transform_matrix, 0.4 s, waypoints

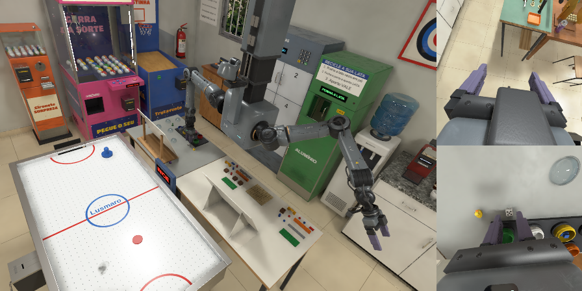R 59 -544 59, 0 -1 -100, 22 -98 1, 31. L -50 892 453, -10 70 -71, 99 14 0, 94. Base. Camera 968 933 1322, -52 -61 -60, -82 56 13
right matrix: 0.976 0.219 0.001 0.059 0.219 -0.976 -0.006 -0.544 0.000 0.006 -1.000 0.059; gripper: 0.031
left matrix: -0.098 0.990 -0.096 -0.050 0.704 0.138 0.697 0.892 0.704 0.001 -0.711 0.453; gripper: 0.094
base: 0.000 0.000 0.000

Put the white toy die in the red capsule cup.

right matrix: 0.976 0.218 0.001 0.057 0.218 -0.976 -0.006 -0.543 0.000 0.006 -1.000 0.024
left matrix: -0.099 0.990 -0.096 -0.050 0.704 0.138 0.697 0.892 0.704 0.001 -0.711 0.453
